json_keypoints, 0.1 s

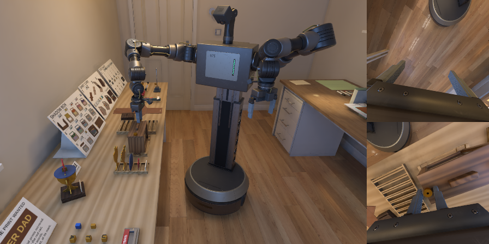R 515 -375 149, 0 0 -100, 95 32 0, 28. L 485 320 339, 0 1 -100, -78 63 1, 110. Base. Camera 1495 437 793, -78 -41 -47, -46 89 1
{"right": {"points": [514.9, -375.4, 268.7, 492.8, -383.1, 148.6, 538.0, -367.8, 148.8]}, "left": {"points": [484.9, 319.8, 458.6, 433.9, 361.1, 339.0, 535.3, 279.7, 338.3]}, "base": [0.0, 0.0, 0.000]}

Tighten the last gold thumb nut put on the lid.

{"right": {"points": [515.3, -375.7, 268.3, 493.1, -383.4, 148.2, 538.2, -367.7, 148.3]}, "left": {"points": [484.7, 320.0, 458.8, 433.8, 361.2, 339.1, 535.2, 279.8, 338.5]}, "base": [0.2, 0.0, 0.000]}
